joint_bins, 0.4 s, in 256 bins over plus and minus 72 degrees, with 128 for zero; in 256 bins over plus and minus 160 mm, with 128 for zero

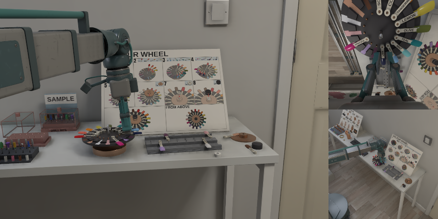R joints 24 92 103 96 -5 -90 -116, 653 -290 74, 0 -10 -99, 100 3 0, 13. Torso joints 585. Base. Camera -156 -327 323, 96 -9 -25, -9 -100 -1

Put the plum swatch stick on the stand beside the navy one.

134 130 147 147 131 121 183 36 128 128 128 128
